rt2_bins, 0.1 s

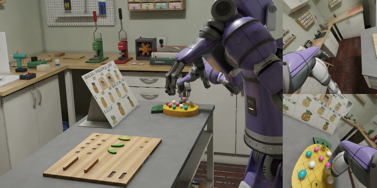R -61 -744 944, 0 1 -100, 48 -88 -1, 8, tips 15 30 124, 16 60 125, 7 45 63, -10 43 55. L 427 234 1281, 0 0 -100, -100 0 0, 96, tips 15 12 123, 21 -106 124, 4 -106 125, -13 -107 122. Base. Camera 954 1235 1569, -35 -90 -26, -93 37 -4

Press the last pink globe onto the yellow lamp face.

0 127 127 127 128 128 128 255 128 128 128 128 128 128 128 128 128 128 128 128 128 128 128 128 128 128 0 128 128 128 128 128 128 128 128 128 128 128 128 128 128 128
